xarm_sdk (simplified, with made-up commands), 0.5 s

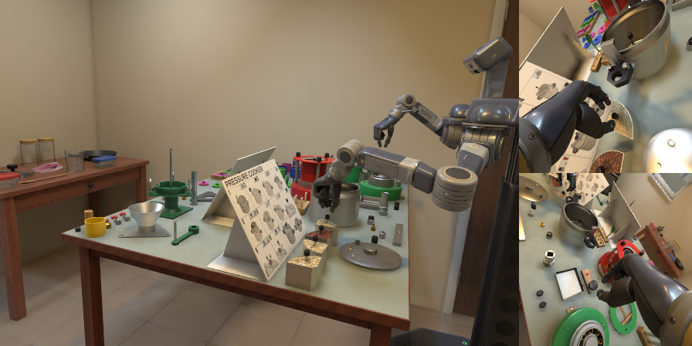R 370 -339 292, 0 0 -100, 79 61 0, 6, tips 15 32 125, 16 61 125, 6 44 74, -10 40 66, -22 39 59. L 523 256 130, 0 0 -100, -67 74 0, 30, tips 15 -24 124, 24 -69 125, 6 -69 125, -10 -40 66, -21 -39 60. Base. Camera 369 1457 493, 32 -92 -21, -94 -33 4
right.set_servo_cartesian([369.5, -339.3, 292.3, 179.8, -0.2, 127.9])
right.set_gripper_position(51)
right.move_thumb(14.9, 31.7, 124.7)
right.move_index(15.6, 61.1, 125.2)
right.move_middle(6.3, 43.6, 73.9)
right.move_ring(-10.2, 40.4, 66.0)
right.move_little(-21.6, 39.1, 59.5)
left.set_servo_cartesian([523.4, 256.0, 130.0, -179.9, -0.1, -137.7])
left.set_gripper_position(264)
left.move_thumb(14.7, -24.4, 124.1)
left.move_index(24.0, -69.5, 124.7)
left.move_middle(6.0, -68.9, 124.8)
left.move_ring(-9.8, -40.0, 66.3)
left.move_little(-21.5, -39.3, 59.6)
base.move(0.0, 0.0, 0.0)

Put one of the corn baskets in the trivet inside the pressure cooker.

right.set_servo_cartesian([369.4, -339.1, 292.4, 179.8, -0.2, 127.9])
right.move_thumb(15.0, 31.7, 124.7)
right.move_index(15.3, 61.7, 125.2)
right.move_middle(6.2, 43.5, 73.8)
right.move_ring(-10.3, 40.4, 66.1)
right.move_little(-20.9, 38.9, 58.6)
left.set_servo_cartesian([523.1, 256.0, 99.1, -180.2, 0.1, -140.7])
left.set_gripper_position(266)
left.move_thumb(14.8, -24.7, 124.1)
left.move_index(23.9, -69.5, 124.7)
left.move_ring(-9.9, -40.0, 66.3)
left.move_little(-20.8, -39.1, 59.2)
